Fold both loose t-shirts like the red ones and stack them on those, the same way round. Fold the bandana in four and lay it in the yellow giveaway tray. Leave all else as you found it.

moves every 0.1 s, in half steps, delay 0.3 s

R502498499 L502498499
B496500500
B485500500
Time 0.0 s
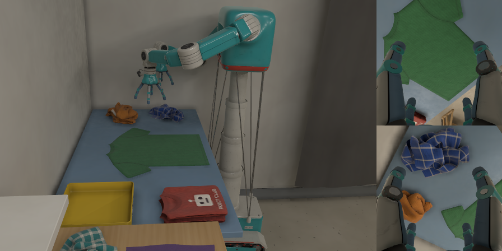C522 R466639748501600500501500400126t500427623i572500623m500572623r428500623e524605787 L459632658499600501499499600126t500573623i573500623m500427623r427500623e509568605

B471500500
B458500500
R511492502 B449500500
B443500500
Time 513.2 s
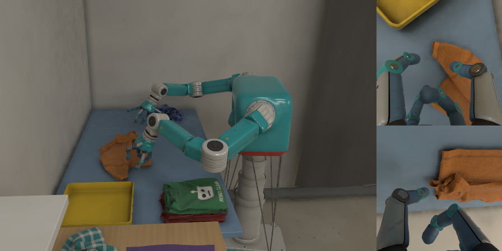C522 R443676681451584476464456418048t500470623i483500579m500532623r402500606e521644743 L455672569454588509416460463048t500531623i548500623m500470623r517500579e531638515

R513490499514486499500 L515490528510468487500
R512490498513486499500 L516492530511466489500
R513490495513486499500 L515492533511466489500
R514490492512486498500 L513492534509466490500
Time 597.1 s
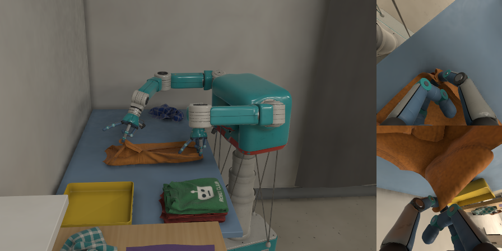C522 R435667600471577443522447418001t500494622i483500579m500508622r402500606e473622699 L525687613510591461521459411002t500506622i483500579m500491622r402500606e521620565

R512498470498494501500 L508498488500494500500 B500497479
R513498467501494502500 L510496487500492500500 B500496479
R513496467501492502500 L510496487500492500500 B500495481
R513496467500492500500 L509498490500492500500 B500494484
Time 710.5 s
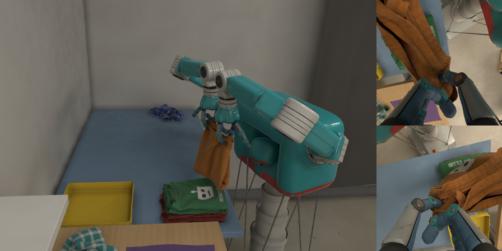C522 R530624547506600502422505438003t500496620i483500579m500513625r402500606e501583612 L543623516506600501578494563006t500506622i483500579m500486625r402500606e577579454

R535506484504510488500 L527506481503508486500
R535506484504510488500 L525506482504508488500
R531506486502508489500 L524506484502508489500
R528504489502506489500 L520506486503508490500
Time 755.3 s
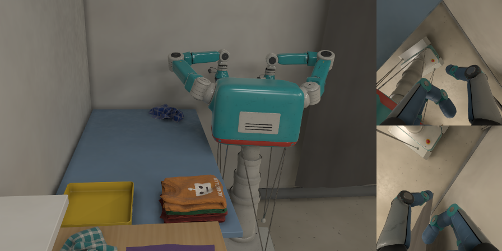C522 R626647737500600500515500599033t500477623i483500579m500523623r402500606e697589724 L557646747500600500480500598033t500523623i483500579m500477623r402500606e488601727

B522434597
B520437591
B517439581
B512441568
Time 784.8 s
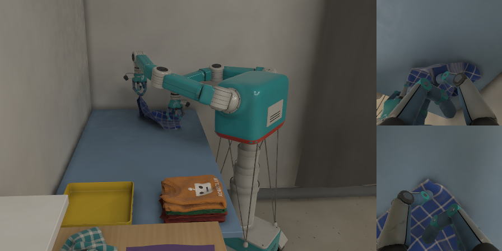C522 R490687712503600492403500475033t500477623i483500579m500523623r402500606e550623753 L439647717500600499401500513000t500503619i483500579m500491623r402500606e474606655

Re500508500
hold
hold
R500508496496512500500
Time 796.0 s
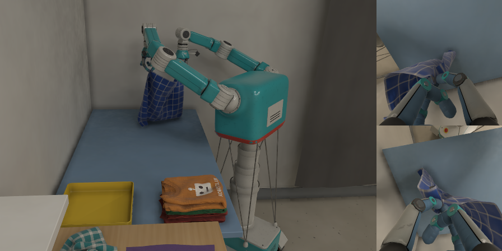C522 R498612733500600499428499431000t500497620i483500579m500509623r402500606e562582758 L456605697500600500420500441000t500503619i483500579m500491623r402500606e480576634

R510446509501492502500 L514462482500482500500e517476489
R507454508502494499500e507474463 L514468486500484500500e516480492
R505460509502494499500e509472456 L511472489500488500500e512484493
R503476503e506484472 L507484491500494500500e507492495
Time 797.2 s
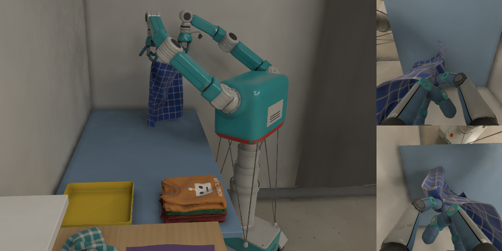C522 R501592738500600500436500423000t500497620i483500579m500509623r402500606e564572746 L461592691500600500435500424000t500503619i483500579m500491623r402500606e485568630

hold
hold
hold
hold
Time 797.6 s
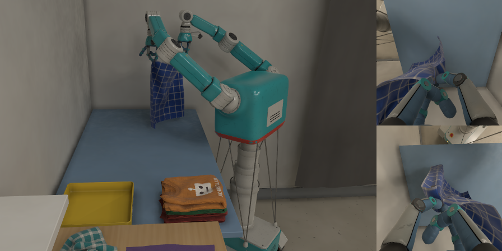C522 R501592738500600500436500423000t500497620i483500579m500509623r402500606e564572746 L461592691500600500435500424000t500503619i483500579m500491623r402500606e485568630

hold
hold
hold
hold
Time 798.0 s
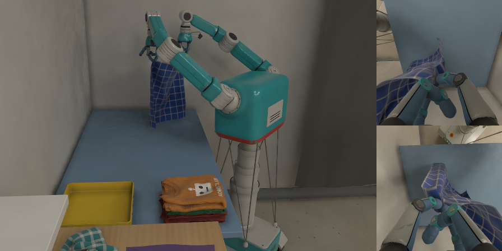C522 R500592738500600500436500423000t500497620i483500579m500509623r402500606e564572746 L461592691500600500435500424000t500503619i483500579m500491623r402500606e485568630

hold
hold
hold
hold
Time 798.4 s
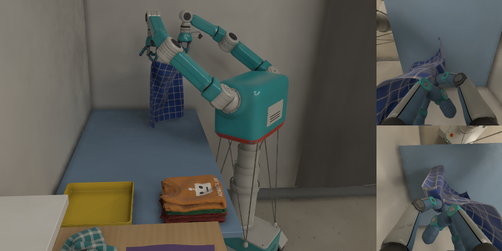C522 R500592738500600500436500423000t500497620i483500579m500509623r402500606e564572746 L461592691500600500435500424000t500503619i483500579m500491623r402500606e485568630

hold
hold
hold
hold
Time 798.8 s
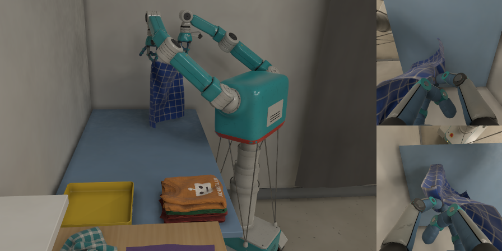C522 R500592738500600500436500423000t500497620i483500579m500509623r402500606e564572746 L461592691500600500435500424000t500503619i483500579m500491623r402500606e485568630

hold
hold
hold
hold
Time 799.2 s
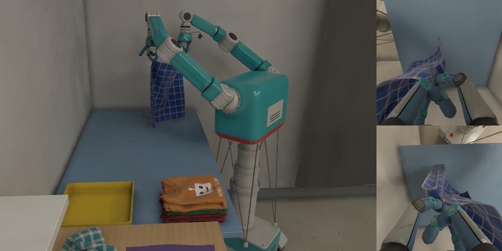C522 R500592738500600500436500423000t500497620i483500579m500509623r402500606e564572746 L461592691500600500435500424000t500503619i483500579m500491623r402500606e485568630

hold
hold
hold
hold
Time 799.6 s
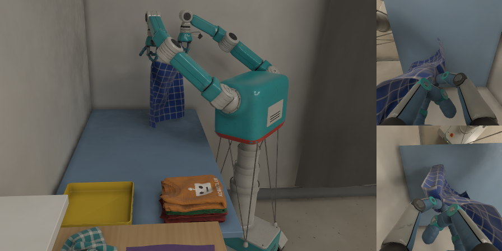C522 R500592738500600500436500423000t500497620i483500579m500509623r402500606e564572746 L461592691500600500435500424000t500503619i483500579m500491623r402500606e485568630

hold
hold
hold
hold
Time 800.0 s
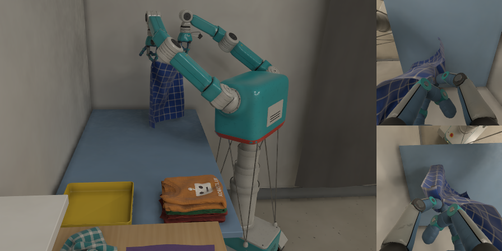C522 R500592738500600500436500423000t500497620i483500579m500509623r402500606e564572746 L461592691500600500435500424000t500503619i483500579m500491623r402500606e485568630

hold
hold
hold
hold
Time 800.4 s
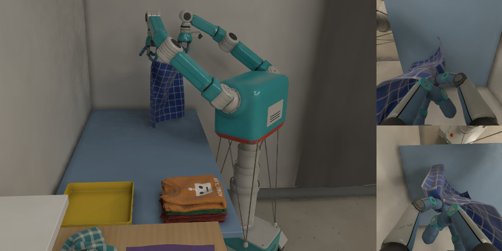C522 R500592738500600500436500423000t500497620i483500579m500509623r402500606e564572746 L461592691500600500435500424000t500503619i483500579m500491623r402500606e485568630

hold
hold
hold
hold
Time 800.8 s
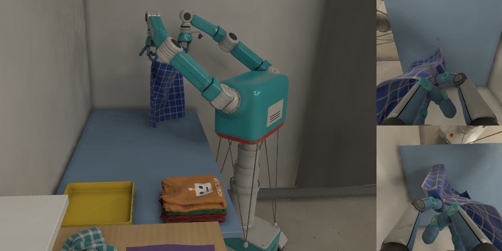C522 R500592738500600500436500423000t500497620i483500579m500509623r402500606e564572746 L461592691500600500435500424000t500503619i483500579m500491623r402500606e485568630

hold
hold
hold
hold
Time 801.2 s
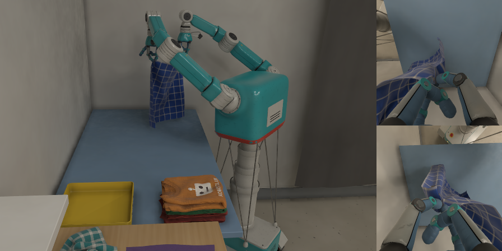C522 R500592738500600500436500423000t500497620i483500579m500509623r402500606e564572746 L461592691500600500435500424000t500503619i483500579m500491623r402500606e485568630

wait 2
B492500500
B478500500
B465500500
B453500500
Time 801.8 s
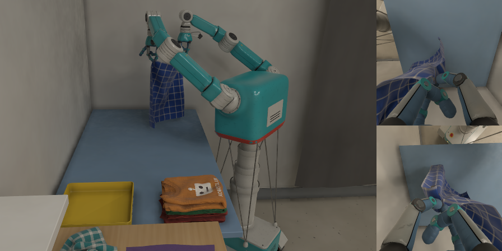C522 R500592738500600500436500423000t500497620i483500579m500509623r402500606e565572745 L461592691500600500435500424000t500503619i483500579m500491623r402500606e486568629

B446500500
B442500501
B444500501
B449500501
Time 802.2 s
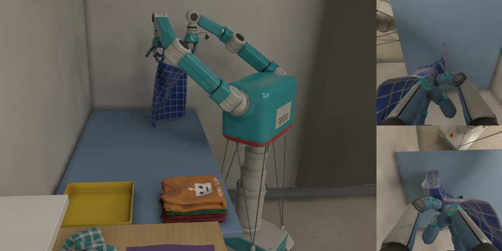C522 R515592727500600500436500423000t500497620i483500579m500509623r402500606e581572734 L475592681500600500435500424000t500503619i483500579m500491623r402500606e502568618

B459500501
B471500501
hold
B498500506
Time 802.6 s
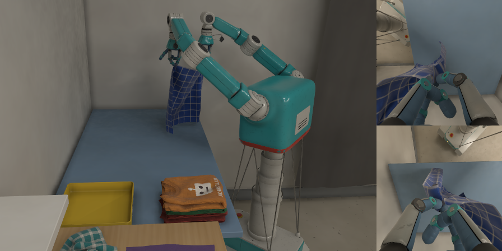C522 R533592713500600500436500423000t500497620i483500579m500509623r402500606e598572721 L494592667500600500435500424000t500503619i483500579m500491623r402500606e519568605

B504500515
B508500527
L506494493 B513501537
R500496496 B516503545
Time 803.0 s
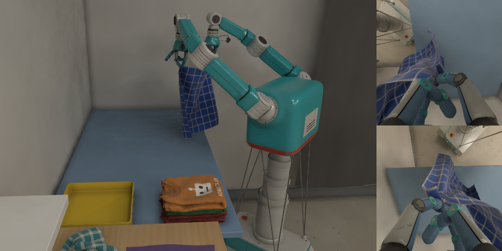C522 R536592711500600500436500423000t500497620i483500579m500509623r402500606e599572719 L496592663500600500436500423000t500503619i483500579m500491623r402500606e522568602

L496500500500498500500 B519504553
B522506559
B524508559
R499498498500498500500 B525511553
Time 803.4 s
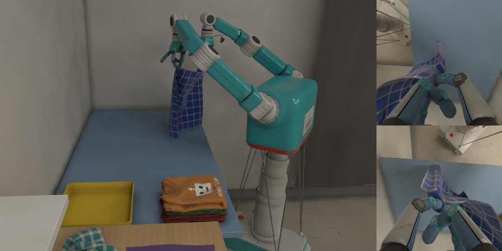C522 R527592703500600500445500417000t500497620i483500579m500509623r402500606e589572718 L493592652500600500445500417000t500503619i483500579m500491623r402500606e524568594

B526513555
B526515556
B525518555
B523520552
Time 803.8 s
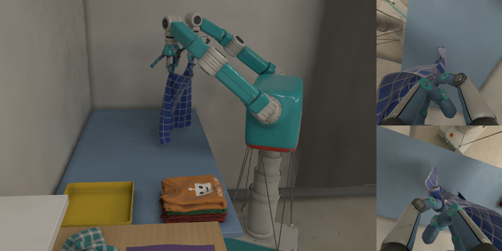C522 R508592684500600500466500406000t500497620i483500579m500509623r402500606e565573713 L487592627500600500466500406000t500503619i483500579m500491623r402500606e531568578

L500498500 B522523548
B520525542
B517527535
B513530526
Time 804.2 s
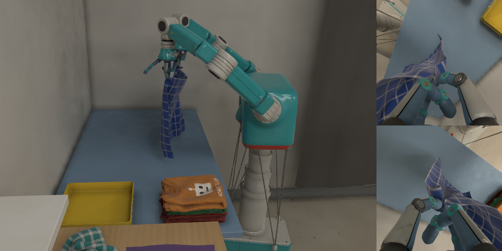C522 R493592663500600500489500401000t500497620i483500579m500509623r402500606e541573704 L485592602500600500489500401000t500503619i483500579m500491623r402500606e539568564

B510531517
R503496501 B507533506
L503496501 B503535495
L503496503
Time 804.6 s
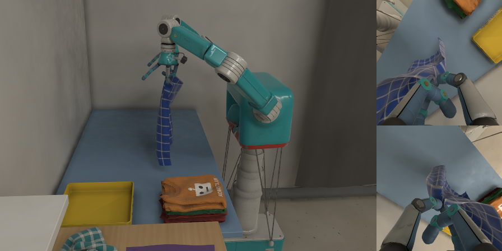C522 R483592643500600500508500400000t500497620i483500579m500509623r402500606e522573692 L487592581500600500508500400000t500503619i483500579m500491623r402500606e548568554

L503496507500502500500
hold
L504498494
hold
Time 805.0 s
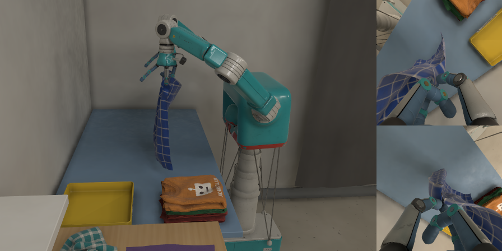C522 R481592644500600500506500400000t500497620i483500579m500509623r402500606e523572693 L484592583500600500506500400000t500503619i483500579m500491623r402500606e544568555

hold
L503496501
hold
hold
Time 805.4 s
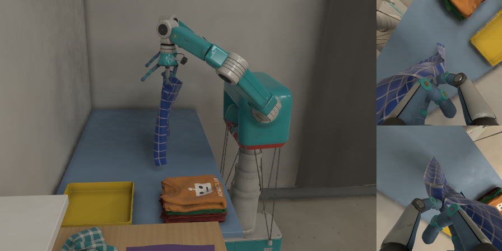C522 R482592642500600500509500400000t500497620i483500579m500509623r402500606e522572692 L487592581500600500508500400000t500503619i483500579m500491623r402500606e547568554

B500500500
hold
hold
hold
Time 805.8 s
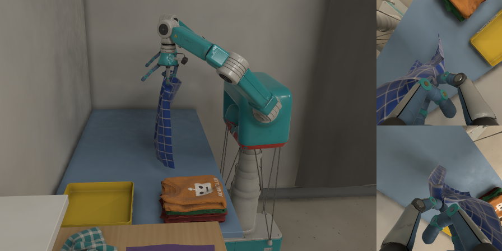C522 R482592642500600500509500400000t500497620i483500579m500509623r402500606e522573692 L487592581500600500507500400000t500503619i483500579m500491623r402500606e547568555

hold
hold
hold
hold
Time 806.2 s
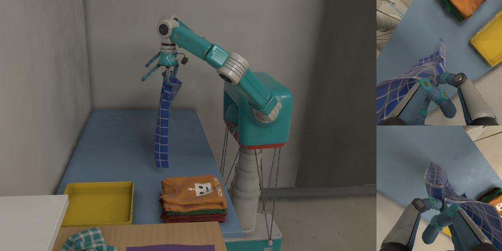C522 R482592642500600500509500400000t500497620i483500579m500509623r402500606e522573692 L487592581500600500508500400000t500503619i483500579m500491623r402500606e547568554

hold
hold
hold
hold
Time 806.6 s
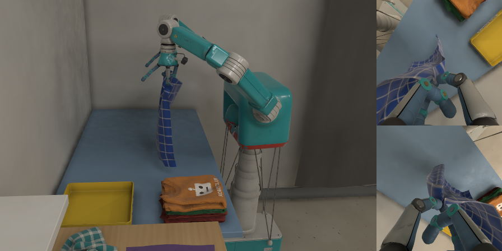C522 R482592642500600500509500400000t500497620i483500579m500509623r402500606e522573692 L487592581500600500508500400000t500503619i483500579m500491623r402500606e547568554

hold
hold
hold
hold
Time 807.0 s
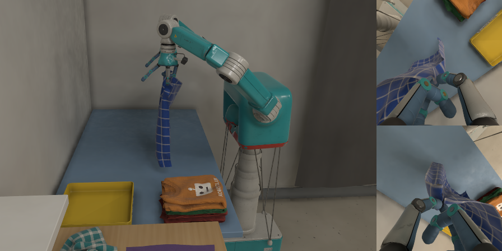C522 R482592642500600500509500400000t500497620i483500579m500509623r402500606e522573692 L487592581500600500508500400000t500503619i483500579m500491623r402500606e547568554

hold
hold
hold
hold
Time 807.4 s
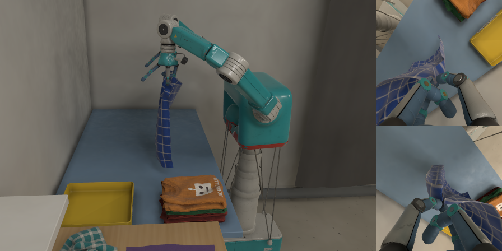C522 R482592642500600500509500400000t500497620i483500579m500509623r402500606e522573692 L487592581500600500508500400000t500503619i483500579m500491623r402500606e547568554

hold
hold
hold
hold
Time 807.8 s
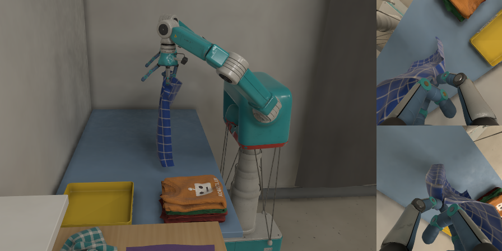C522 R482592642500600500509500400000t500497620i483500579m500509623r402500606e522573692 L487592581500600500508500400000t500503619i483500579m500491623r402500606e547568554

hold
hold
hold
hold
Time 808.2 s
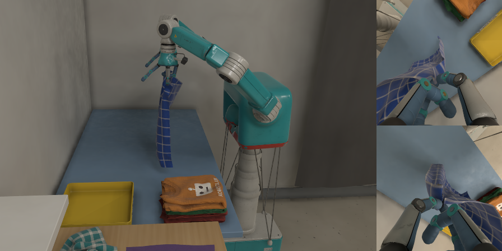C522 R482592642500600500509500400000t500497620i483500579m500509623r402500606e522573692 L487592581500600500508500400000t500503619i483500579m500491623r402500606e547568554

hold
hold
hold
hold
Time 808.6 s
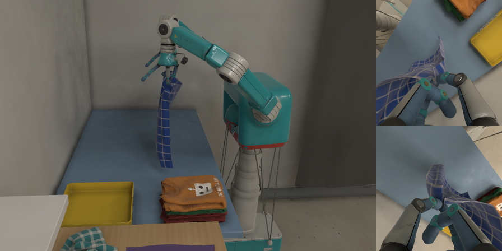C522 R482592642500600500509500400000t500497620i483500579m500509623r402500606e522573692 L487592581500600500508500400000t500503619i483500579m500491623r402500606e547568554

hold
hold
hold
hold
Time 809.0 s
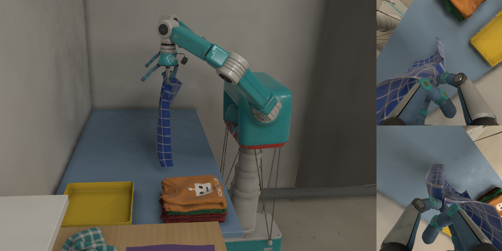C522 R482592642500600500509500400000t500497620i483500579m500509623r402500606e522573692 L487592581500600500508500400000t500503619i483500579m500491623r402500606e547568554

hold
hold
hold
hold
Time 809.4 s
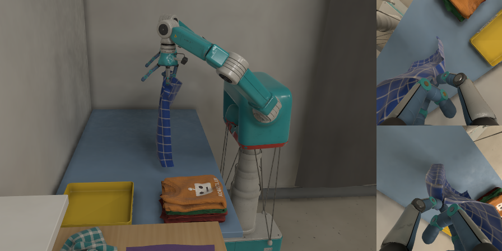C522 R482592642500600500509500400000t500497620i483500579m500509623r402500606e522573692 L487592581500600500508500400000t500503619i483500579m500491623r402500606e547568554

hold
hold
R514496508500498500500 L521496505500498500500
R527496513500496500500 L540496508500494500500
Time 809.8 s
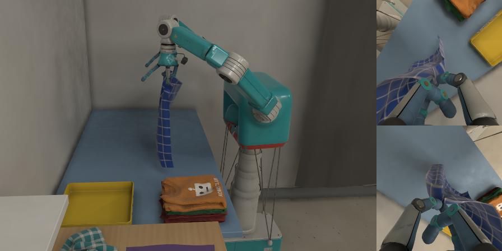C522 R482592642500600500509500400000t500497620i483500579m500509623r402500606e522573692 L487592581500600500508500400000t500503619i483500579m500491623r402500606e547568554

R538496522500494500500 L556496512500492500500
R545498523500492500500 L566496515500492500500
R550500528500490500500 L575498516500490500500e548492469
R553500531500488500500 L582498517500490500500e552490469
